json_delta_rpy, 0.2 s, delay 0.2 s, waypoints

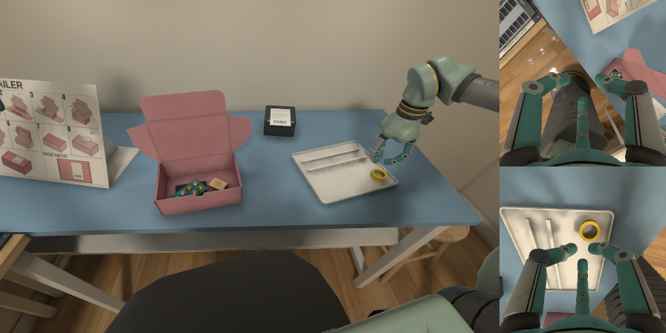R 437 -524 82, 0 0 -100, -90 44 0, 21, tips 0 -19 147, 16 9 147, -16 9 147. L 460 296 344, 17 0 -99, 92 -34 16, 44, tips 0 30 147, 25 -15 147, -26 -15 147. Base. Head -15 46. Camera 102 -22 511, 67 -18 -72, -26 -97 0

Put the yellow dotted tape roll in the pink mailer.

{"right": {"position": {"x": -2.5, "y": 2.9, "z": -23.3}, "rotation": {"roll": 0.1, "pitch": 0.1, "yaw": 19.6}, "thumb": {"thumb_x": 0.0, "thumb_y": 0.1, "thumb_z": 0.0}, "index": {"index_x": -0.5, "index_y": 0.4, "index_z": 0.4}, "middle": {"middle_x": 0.2, "middle_y": 0.5, "middle_z": 0.3}}, "left": {"position": {"x": 0.0, "y": 0.7, "z": -0.2}, "rotation": {"roll": 0.2, "pitch": -0.2, "yaw": -0.3}, "index": {"index_x": 0.7, "index_y": -0.2, "index_z": 0.1}, "middle": {"middle_x": -0.6, "middle_y": 0.1, "middle_z": 0.3}}, "base": {"forward": 0.0, "left": 0.2, "turn_left": 0.0}}
